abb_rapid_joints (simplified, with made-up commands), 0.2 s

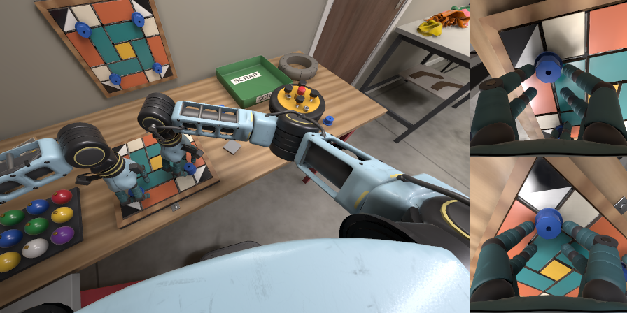R joints 67 0 -74 81 -116 100 113, 428 79 52, 0 0 -100, -79 62 0, 36, tips 19 -26 132, 19 26 131, -19 26 131, -19 -25 131. L joints 82 64 -94 127 81 -83 -115, 376 214 51, 0 -1 -100, 100 4 0, 36, tips 19 26 131, 19 -26 131, -19 -25 131, -19 25 131. Torso joints 695. Base. Head -14 57. Camera 121 -15 531, 52 -13 -84, -25 -97 0
T_ROB_R: MoveAbsJ [66.6,-0.3,-74.3,80.6,-116.2,100.3,113.3], v10, fine, tool0;
T_ROB_R: g_MoveTo 36.2;
T_ROB_R: Set_thumb [18.6,-26.2,131.6];
T_ROB_R: Set_index [18.6,26.2,131.5];
T_ROB_R: Set_middle [-18.6,25.8,131.3];
T_ROB_R: Set_ring [-18.6,-25.1,131.1];
T_ROB_L: MoveAbsJ [82.4,64.3,-93.9,127.0,81.0,-83.2,-114.5], v10, fine, tool0;
T_ROB_L: g_MoveTo 35.6;
T_ROB_L: Set_thumb [19.0,26.0,131.4];
T_ROB_L: Set_index [18.6,-25.8,131.2];
T_ROB_L: Set_middle [-18.6,-25.3,130.8];
T_ROB_L: Set_ring [-18.6,25.2,131.1];
Set_torso [694.7];
Set_base [0.0,0.0,0.0];
Set_head [-14.2,57.3];

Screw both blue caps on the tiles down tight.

T_ROB_R: MoveAbsJ [69.4,0.2,-78.4,82.6,-112.2,98.1,76.3], v100, fine, tool0;
T_ROB_R: g_MoveTo 36.0;
T_ROB_R: Set_thumb [18.6,-26.6,131.6];
T_ROB_R: Set_index [18.6,26.1,131.4];
T_ROB_R: Set_middle [-18.6,25.8,131.4];
T_ROB_R: Set_ring [-18.6,-24.9,131.3];
T_ROB_L: MoveAbsJ [82.3,63.9,-93.4,124.6,81.3,-83.1,-75.6], v50, fine, tool0;
T_ROB_L: g_MoveTo 35.3;
T_ROB_L: Set_thumb [19.0,25.9,131.4];
T_ROB_L: Set_middle [-18.6,-25.0,130.9];
T_ROB_L: Set_ring [-18.6,25.1,131.0];
Set_base [0.0,0.1,0.0];
Set_head [-14.1,57.3];
